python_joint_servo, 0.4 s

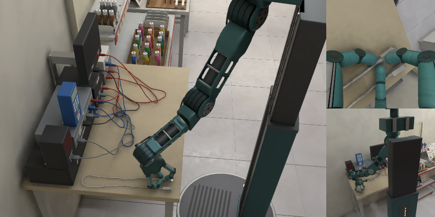R joints -56 28 49 -23 -102 -82, 277 292 2, -40 -7 -91, -60 77 20, 16, tips 0 -16 135, 15 8 136, -13 8 135. Torso joints 790. Base. Camera 69 1140 1220, 18 -70 -69, -97 -26 1
arm.servo_j([-0.973, 0.490, 0.855, -0.396, -1.784, -1.424])
arm.gripper.move(0.016)
arm.move_thumb(0.000, -0.016, 0.135)
arm.move_index(0.015, 0.008, 0.136)
arm.move_middle(-0.013, 0.008, 0.135)
torso.move(0.790)
base.move(0.000, 0.000, 0.000)

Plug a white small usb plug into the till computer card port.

arm.servo_j([-0.971, 0.503, 0.806, -0.390, -1.755, -1.406])
arm.gripper.move(0.007)
arm.move_thumb(0.000, -0.011, 0.136)
arm.move_index(0.011, 0.006, 0.136)
arm.move_middle(-0.009, 0.006, 0.136)
torso.move(0.789)
